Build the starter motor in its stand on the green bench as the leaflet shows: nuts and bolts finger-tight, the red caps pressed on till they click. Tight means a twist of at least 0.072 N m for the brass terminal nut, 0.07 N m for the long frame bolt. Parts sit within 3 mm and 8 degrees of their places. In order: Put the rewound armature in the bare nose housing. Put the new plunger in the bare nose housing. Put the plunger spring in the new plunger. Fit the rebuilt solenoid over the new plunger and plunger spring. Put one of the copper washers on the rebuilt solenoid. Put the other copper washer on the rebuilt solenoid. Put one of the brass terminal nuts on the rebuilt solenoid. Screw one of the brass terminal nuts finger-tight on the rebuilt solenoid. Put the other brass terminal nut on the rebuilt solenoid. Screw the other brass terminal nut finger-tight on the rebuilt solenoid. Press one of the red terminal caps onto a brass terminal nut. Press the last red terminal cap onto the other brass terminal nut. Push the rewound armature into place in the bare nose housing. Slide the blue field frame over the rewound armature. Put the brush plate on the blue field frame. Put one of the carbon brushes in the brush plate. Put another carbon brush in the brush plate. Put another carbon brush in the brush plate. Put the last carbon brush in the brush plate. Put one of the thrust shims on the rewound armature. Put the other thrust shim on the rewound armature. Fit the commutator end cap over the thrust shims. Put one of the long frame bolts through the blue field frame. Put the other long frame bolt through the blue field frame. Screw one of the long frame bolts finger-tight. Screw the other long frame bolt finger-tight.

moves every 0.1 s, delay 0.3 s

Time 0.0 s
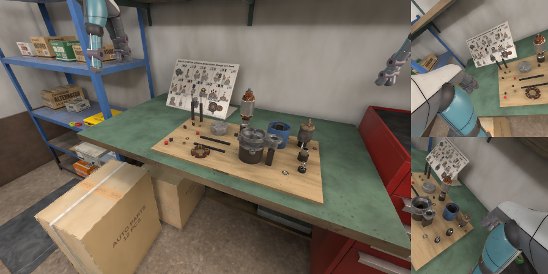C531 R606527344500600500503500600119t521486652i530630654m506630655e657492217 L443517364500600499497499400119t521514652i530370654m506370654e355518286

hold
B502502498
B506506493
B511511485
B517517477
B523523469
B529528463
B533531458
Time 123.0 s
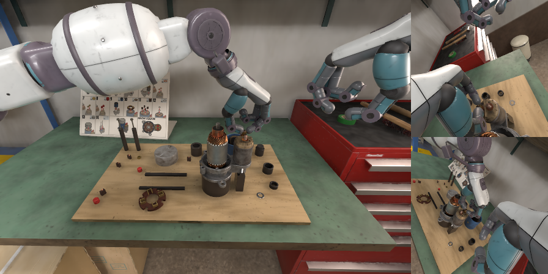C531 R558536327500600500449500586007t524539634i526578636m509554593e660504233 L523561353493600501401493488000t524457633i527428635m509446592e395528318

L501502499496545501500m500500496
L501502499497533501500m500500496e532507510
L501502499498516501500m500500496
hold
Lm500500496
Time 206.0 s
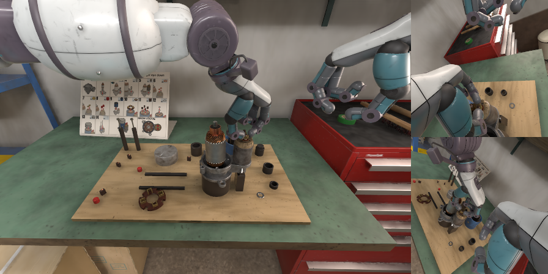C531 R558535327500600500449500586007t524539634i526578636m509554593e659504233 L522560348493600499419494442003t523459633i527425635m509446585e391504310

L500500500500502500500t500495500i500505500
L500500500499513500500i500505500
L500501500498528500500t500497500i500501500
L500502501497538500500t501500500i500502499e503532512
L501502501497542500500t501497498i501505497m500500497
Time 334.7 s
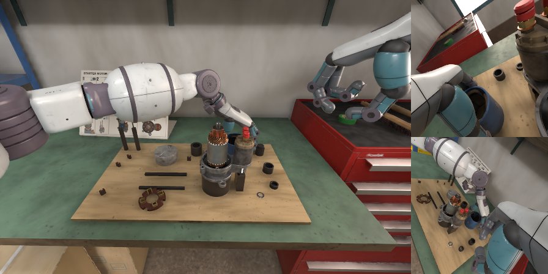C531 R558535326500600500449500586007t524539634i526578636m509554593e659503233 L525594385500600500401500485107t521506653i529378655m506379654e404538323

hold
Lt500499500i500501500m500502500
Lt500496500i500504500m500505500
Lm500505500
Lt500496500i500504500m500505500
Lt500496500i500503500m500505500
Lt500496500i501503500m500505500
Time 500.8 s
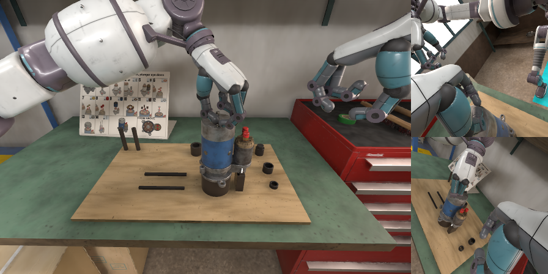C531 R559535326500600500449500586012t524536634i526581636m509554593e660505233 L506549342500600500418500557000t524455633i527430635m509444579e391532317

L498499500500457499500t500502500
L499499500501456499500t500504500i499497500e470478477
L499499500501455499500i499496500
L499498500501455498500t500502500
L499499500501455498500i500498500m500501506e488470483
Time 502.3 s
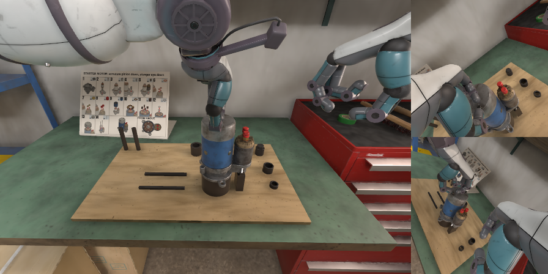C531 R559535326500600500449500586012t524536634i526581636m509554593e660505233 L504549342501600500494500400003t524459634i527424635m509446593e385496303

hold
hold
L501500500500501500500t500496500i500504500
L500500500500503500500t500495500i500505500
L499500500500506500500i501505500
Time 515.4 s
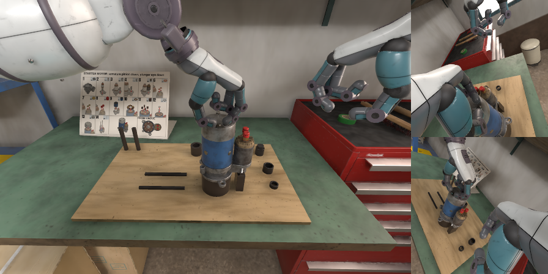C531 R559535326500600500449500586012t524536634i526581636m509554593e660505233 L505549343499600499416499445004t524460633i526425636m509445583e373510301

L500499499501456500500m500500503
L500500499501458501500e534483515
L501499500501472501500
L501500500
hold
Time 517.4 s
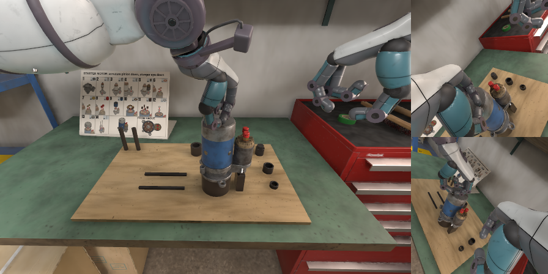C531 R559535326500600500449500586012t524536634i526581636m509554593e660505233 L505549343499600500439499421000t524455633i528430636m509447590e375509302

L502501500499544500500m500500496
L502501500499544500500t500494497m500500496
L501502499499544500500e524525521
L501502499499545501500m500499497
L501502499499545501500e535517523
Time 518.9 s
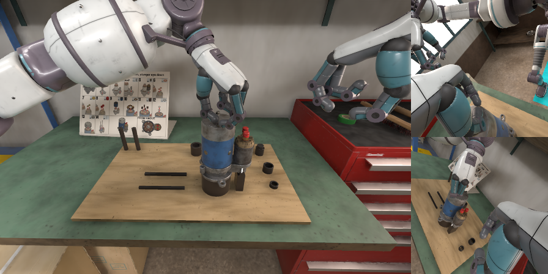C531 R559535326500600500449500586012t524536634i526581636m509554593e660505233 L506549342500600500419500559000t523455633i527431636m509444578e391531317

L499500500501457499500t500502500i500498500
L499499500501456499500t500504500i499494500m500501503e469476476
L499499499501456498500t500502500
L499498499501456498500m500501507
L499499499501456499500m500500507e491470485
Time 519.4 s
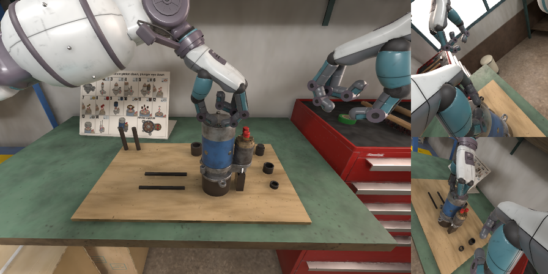C531 R559535326500600500449500586012t524536634i526581636m509554593e660505233 L506549343498600500400498503001t523458633i527429636m509444578e378524308

L499499499501456499500t501500500m500500508
L499499499501456499500m500500506e505466492
L499500499501456499500m500501505
L499499499501455500500
L500500499501455500500e531467507
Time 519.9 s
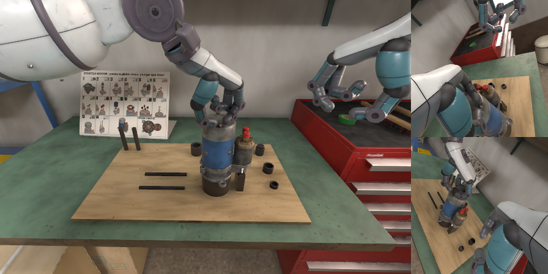C531 R559535326500600500449500586012t524536634i526581636m509554593e660505233 L505550343499600499426499433005t524460633i526424636m509445589e374509301

L501499499501458501500
L501499499501473501500
hold
L499500500501497501500
hold
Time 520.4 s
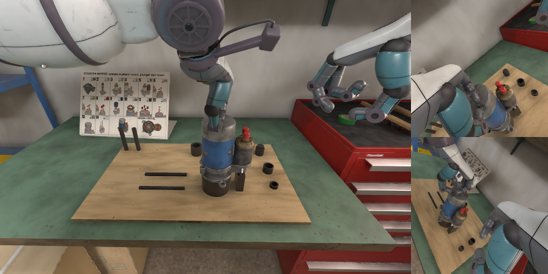C531 R559535326500600500449500586012t524536634i526581636m509554593e660505233 L504550342501600499491499400004t524460633i526424636m509446592e386496304

hold
L500500500500502500500t500499500i500502499
L500500500500503500500t500495501i501505500
L500500501500507500500t500495500i501505500
L500500501500511500500i501505500e491504496
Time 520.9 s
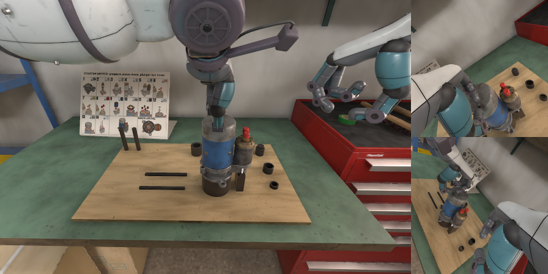C531 R559535326500600500449500586012t524536634i526581636m509554593e660505233 L504550342500600500496500400004t524460633i526424636m509446592e387495304

L499500501500518500500t500497500i501505500
L500500500500525500500t500502500i500505500
L500501501500534500500t500501499i500501499
L501501501499541500500t500498498i500503497m500500499e475529495
L500501500499544500500t500494497i501505496m500500496
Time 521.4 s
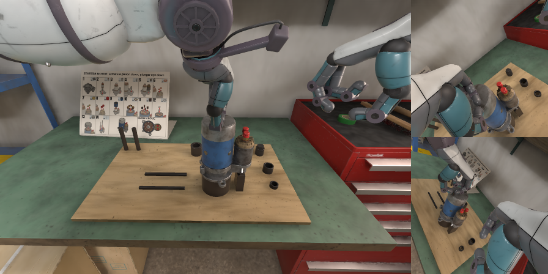C531 R559535326500600500449500586012t524536634i526581636m509554593e660505233 L504549342499600501475500403000t524455634i528430636m509446593e381499302

L501500500499544499500t500494497i501506496
L501501500499544499500t501495498m500500496e493531505
L501501500499544499500t501495498i501507497m500500496
L502501499499544500500m500500496
L502501499499544500500m500500496e516527518
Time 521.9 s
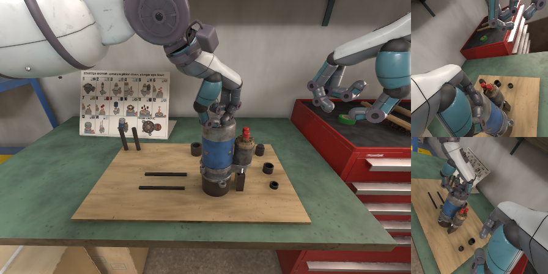C531 R559535326500600500449500586012t524536634i526581636m509554593e660505233 L505549343499600500418499443000t524455632i527430635m509446589e373514302

L501501499499544500500m500500496
L501502499499544500500
L501502499499544501500m500500496e534518523
L501502499499541501500
L500501499499527501500
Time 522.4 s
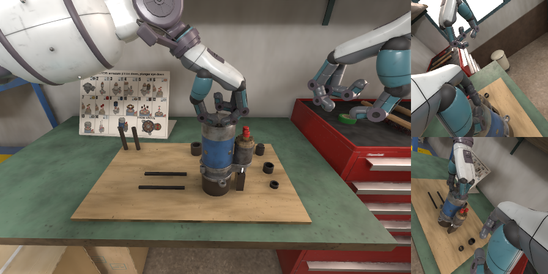C531 R559534326500600500449500586012t524536634i526581636m509554593e660505233 L505548342500600501401500517000t525455633i527430636m509446583e382527311

L500502500499511501500m500498499
L499501500
hold
Lt500495498i501505497
L499501500500498501500t500498499i500502499m500501500
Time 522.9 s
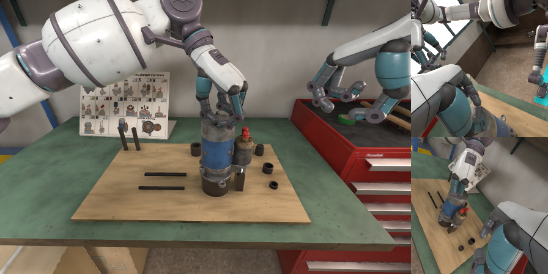C531 R559535326500600500449500586012t524536634i526581636m509554593e660505233 L506549342501600500420501560000t524455633i527431635m509445579e391531317

L499501500500493501500t500501500i500499500
L499501500500481500500e482493490
L499501500500469500500t500502500i500499500
L498499500501461500500t500502500i500498500e467483480
L499499500501458499500t500504500i499496500
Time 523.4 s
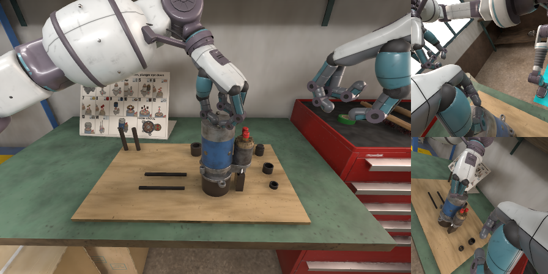C531 R559535326500600500449500586012t524536634i526581636m509554593e660505233 L506550342499600500416499555000t524455633i527431635m509445579e389530316

L499498500501456498500i499495500e470477476
L499499500501455498500t500501500i499496500m500501504
L499499499501456499500m500500507e482471480
L499499499501456499500i500499500m500499509
L499499499501456499500m500500508e497466487
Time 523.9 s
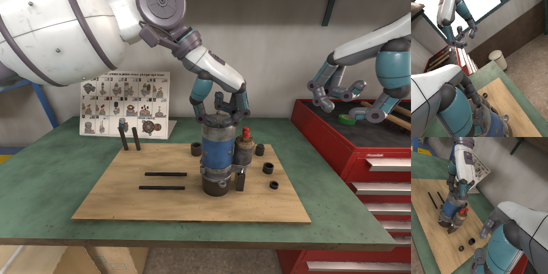C531 R559535326500600500449500586012t524536634i526581636m509554593e660505233 L505549343499600500401499488004t524460633i527426635m509445579e375519305

L499499499501455499500m500501506
L499499499501456499500m499501504
L500499500501456499500e522468502
L500500500501455500500
L500499499501458501500m500500501
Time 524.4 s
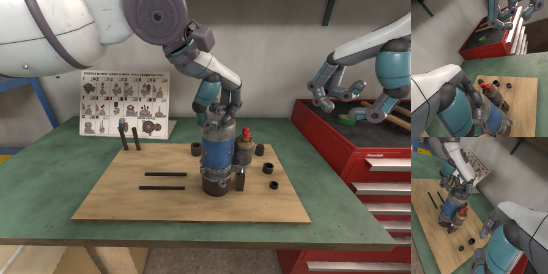C531 R559535326500600500449500586012t524536634i526581636m509554593e660505233 L505550342499600499438499422003t524459633i527424635m509446591e375505301

L500500499501473501500e525487509
L500499500501489501500
hold
hold
hold
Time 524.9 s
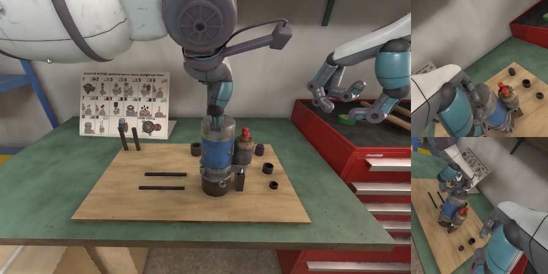C531 R559535326500600500449500586012t524536634i526581636m509554593e659505233 L504550342501600499495500400003t524459633i527424636m508446593e386495304

hold
Lt500497500i500504500
L500500500500502500500t500495500i500505500
L500500500500507500500i501505500
L500500500500512500500t500497500i501505500
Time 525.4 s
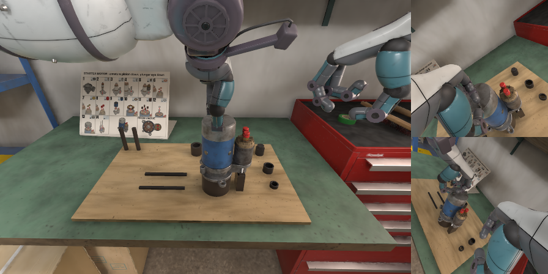C531 R559535326500600500449500586012t524536634i526581636m509554593e660505233 L504549342500600500495500400003t524459633i527424636m508446593e387495304

L500501501500518500500t500501500i501505500
L500501501500525500500t500502500i500505500
L500501501500534500500t500499499i500502498e476524494
L500501500500540500500t501495498i501504497m500500497
L500501500500543499500t501493497i501506495m500501496
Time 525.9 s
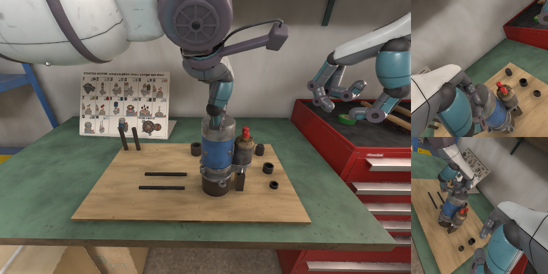C531 R559535326500600500449500586012t524536634i526581636m509554593e660505233 L504549342499600500475500403000t524455633i528431636m508446593e381500303

L501500500499544499500i501507496e485530500
L502501500499544500500m500500496
L502501500499544500500m500500496
L502501499499544499500m500500496
L502501499499545500500m500500496e516528518
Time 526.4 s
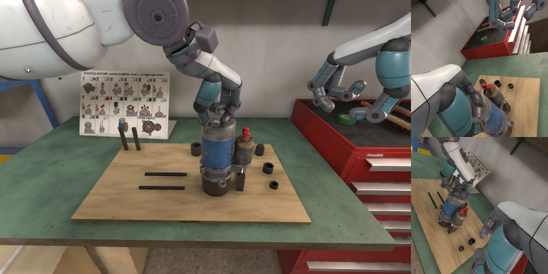C531 R559535326500600500449500586012t524536634i526581636m509554593e660505233 L505549343499600500418499443000t524455633i527430636m508447589e373514302

L501501499499544500500
L501501499499544501500m500500496
L501502499499544501500e535515523
L501502499499542501500m500499497
L500501499499527501500
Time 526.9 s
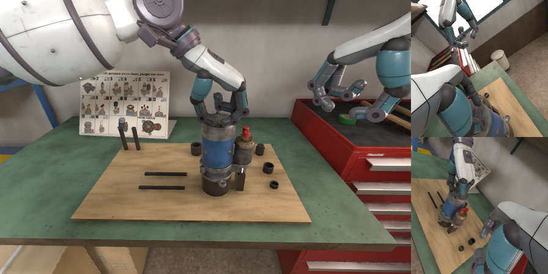C531 R559534326500600500449500586012t524536634i526581636m509554593e660505233 L505549342500600501401500517000t524455633i527430636m508446583e382527311

L500501500499511501500
Lm500498499
hold
Lt500495498i501505498m500499500
L499501500500497501500t500498499i500502499m500501500
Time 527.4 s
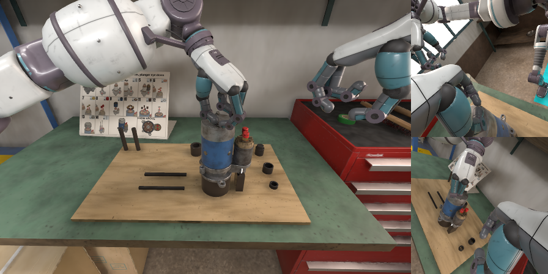C531 R559535326500600500449500586012t524536634i526581636m509554593e660505233 L506549342501600500420500560000t525455633i527430635m508445579e392531317

L499501500500493501500t500501500i500499500m500501501
L499501500500482500500e484493491
L499500500500470500500t500502500i500499500
L498499500500461499500t500502500i500498500
L498500499501457499500t500504500i499496500e465483476
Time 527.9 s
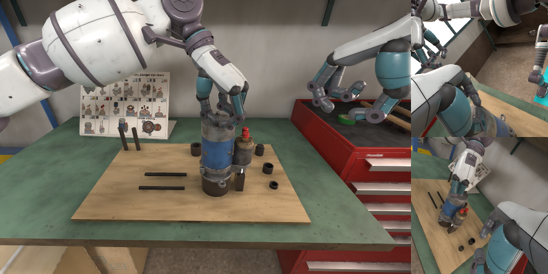C531 R559535326500600500449500586012t524536634i526581636m509554593e660505233 L506550342499600500416499555000t524456633i527430635m508445579e389530316

L499499500501456499500i499496500m500501501
L499499499501456499500t500501500i499496500m500501506e476471477
L500498499501456498500i500498500m500501509
L499499499501455498500m500501509
L499499500501455499500m500500507
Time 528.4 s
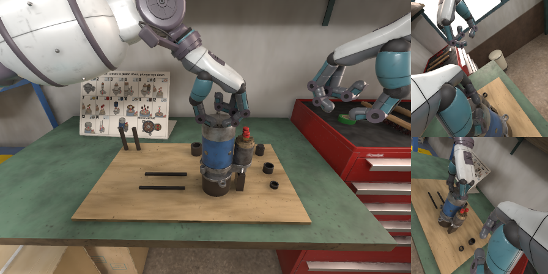C531 R559535326500600500449500586012t524536634i526581636m509554593e660505233 L505549343498600500401498488004t524460633i527425636m508446580e375520306

L499499500501456499500m500499504e506467493
L500499499501456499500
L499499499501456500500m500499501e522465501
L499500499501456500500
L500499499501458501500m500500501
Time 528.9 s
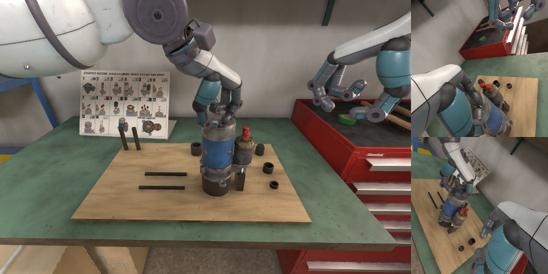C531 R559535326500600500449500586012t524536634i526581636m509554593e660505233 L505550343500600499437499422004t524459633i527424636m508446592e375505301

L501500499501472501500e526486510
L501499500
L499500500501498501500
hold
L500500500
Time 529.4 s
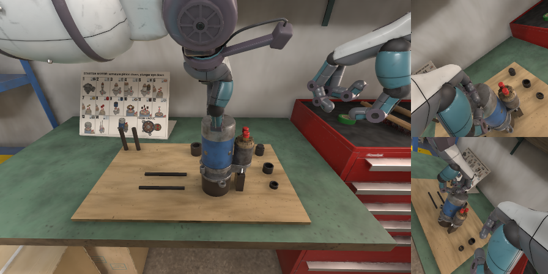C531 R559535326500600500449500586012t524536634i526581636m509554593e659505233 L504550342501600500495500400004t524459633i527424636m508446593e386495304

Lt500499500i500502500
L501501500500501500500t500495500i501505500
L500501500500503500500
L499500500500507500500i501505500
L499499500500511500500t500497500i500505500
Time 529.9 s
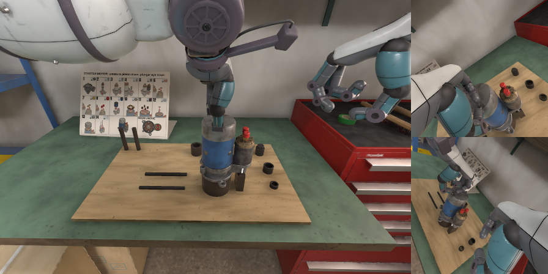C531 R559535326500600500449500586012t524536634i526581636m509554593e660505233 L504549342500600500496500400003t524459633i527425636m508446593e387495304

L500500501500518500500t500502500i500505500
L501501501500525500500t500500499i500502499
L500501501499534500500t501497498i501504497m500500498
L500500500499540500500t501494497i501505496m500501496e476527494
L500500500500543500500i501506496
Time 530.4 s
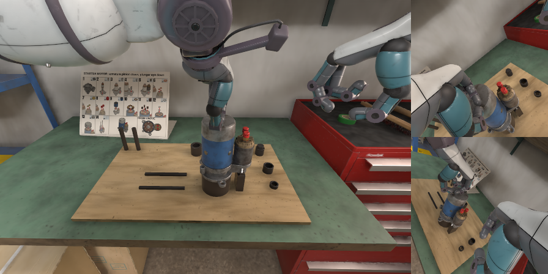C531 R559535326500600500449500586012t524536634i526581636m509554593e660505233 L504549343499600500475500403000t524455633i527431637m508446593e381501303

L501500500500544499500t500493497i501507496m500500496
L502500500499544499500m500500496e493530505
L502501500499544499500m500500496
L502501500499544500500m500500496
L502501500499544500500
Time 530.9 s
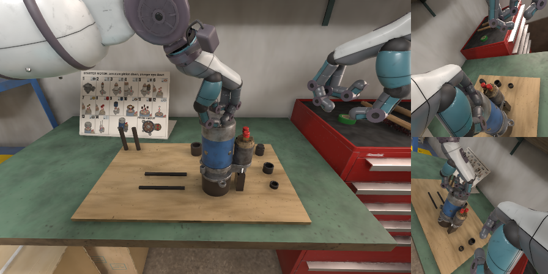C531 R559535326500600500449500586012t524536634i526581636m509554593e660505233 L505549343499600501418499443000t525455633i527431636m509446588e373515302

L501501500499544500500m500500496e524524521
L501502499499544501500
L501502499499545501500m500499497e535516523
L501502499499542501500
L501501500499527501500
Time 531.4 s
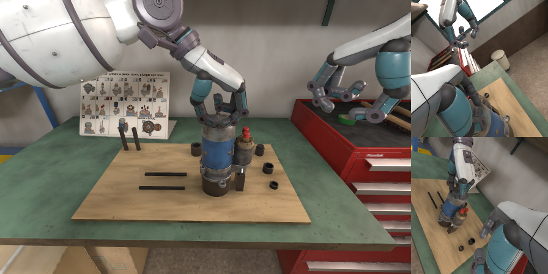C531 R559535326500600500449500586012t524536634i526581636m509554593e660505233 L505549343500600501401500517000t524454633i527430636m509446582e382528311

L500501500m500499498
hold
L499501500500500501500
hold
Lt501495498i501505498
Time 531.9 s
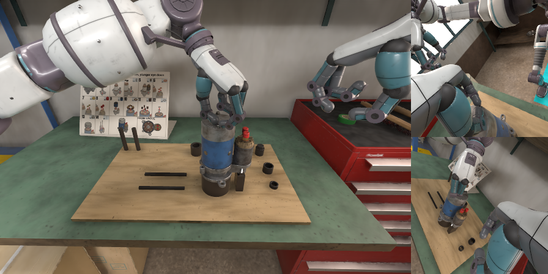C531 R559535326500600500449500586012t524536634i526581636m509554593e660505233 L506549342501600500420500560000t524455633i527431636m509445579e392532317

L500501500500498501500t500498499i500502499
L499501500500493500500t500501500i500499500
L499501500500482500500e482493490
L499501500500470500500t500502500i500498500
L499499500500461499500
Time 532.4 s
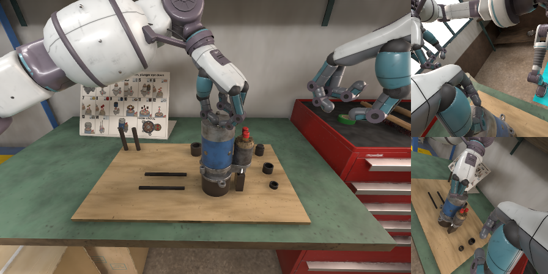C531 R559535326500600500449500586012t524536634i526581636m509554593e660505233 L506549342499600501418499557000t524455633i527431635m509444578e391531317

L499499500500457499500t500504500i499496500m500501502e467482477
L499498500501456498500i499495500m500501507
L499499500501456499500t500502500m500499508
L499498499501456498500m500500507e481470479
L499498499501456498500m500500507
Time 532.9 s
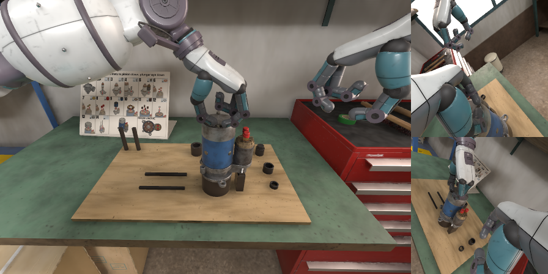C531 R559534326500600500449500586012t524536634i526581636m509554593e660505233 L505549343498600500400498496003t524459633i527426635m509445581e377522308

L499498499501456499500m500501506
L499500499501455499500
L500500500501455500500m500500502e513467498
L500499500501456500500
L500499499501456500500e530465505
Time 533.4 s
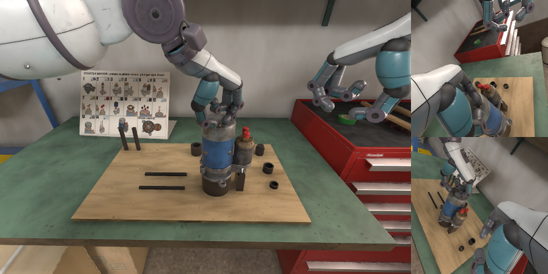C531 R559535326500600500449500586012t524536634i526581636m509554593e660505233 L505550343500600499432499427004t524459633i526424636m509446592e374509301

L500499498502458500500
L500499499502473501500
L500499500501489501500
hold
hold
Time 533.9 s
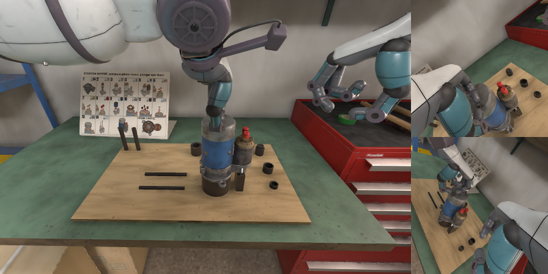C531 R559535326500600500449500586012t524536634i526581636m509554593e660505233 L504550342501600500494500400004t524459633i526424636m509446592e385495303

L500500500500500501500
hold
Lt500497500i500504500
L500500500500502500500t500495500i500505500
L499500500500505500500i501505500
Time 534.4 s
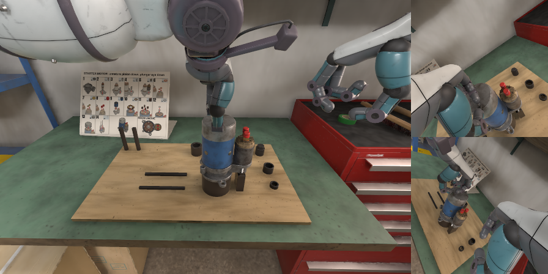C531 R559535326500600500449500586012t524536634i526581636m509554593e660505233 L504550342500600500495500400004t524459633i526424636m509446592e387494303

L499500500500508500500t500497500i501505500
L500500500500514500500t500497500i501505500e487508496
L501500501500522500500t500497500i500505500
L501501501500530500500t500500499i500502498
L500501501500537500500t501497498i501504497m500500498e474527494
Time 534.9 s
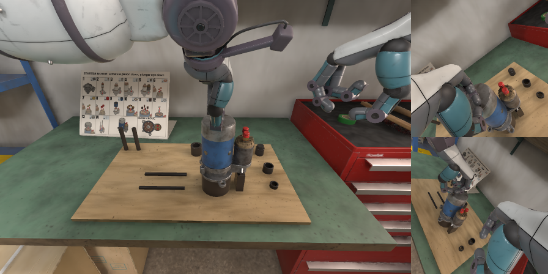C531 R559535326500600500449500586012t524536634i526581636m509554593e660505233 L504549342499600500484500401000t524455633i527430636m509445592e384496303

L500502501499542500500t502494496i502506495m500501496
L501501500499544499500
L501501500499544499500i501507497m500500496e489531503
L502501500499544499500m500500496
L502501499499544500500m500500496
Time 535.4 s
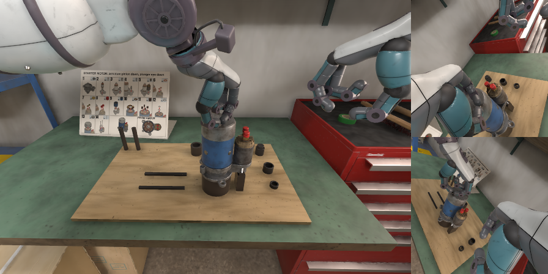C531 R559535326500600500449500586012t524536634i526581636m509554593e660505233 L505549343498600500427499431000t524455633i528431635m509446589e374509301

L502501499499544500500m500500496e513528517
L501501499499544500500
L501502499499544500500i501507496m500500496
L501502499499544501500e533521524
L501502499499544502500
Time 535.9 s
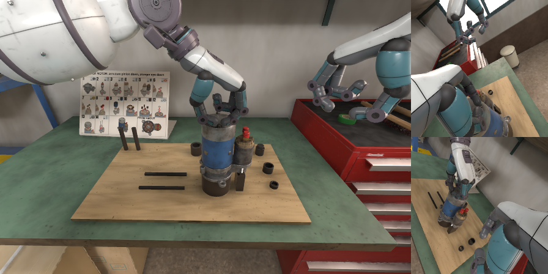C531 R559535326500600500449500586012t524536634i526581636m509554593e660505233 L506549342500600501400500502000t524455633i527431636m509446583e377523307

L500502499499535501500m500499498e532506518
L500502500499518501500
L499501500500505501500
hold
hold
